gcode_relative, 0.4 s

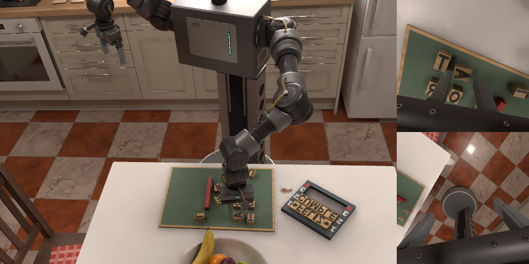R 371 -300 1192, 0 0 -100, -34 -94 0, 110. L 587 303 806, 0 0 -100, 52 -85 0, 41. Camera 1389 721 1999, -62 -42 -66, -48 87 -10

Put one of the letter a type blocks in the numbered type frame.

T1 G91 G1 X0.0 Y0.1 Z0.0
T2 G91 G1 X0.1 Y0.2 Z-17.4
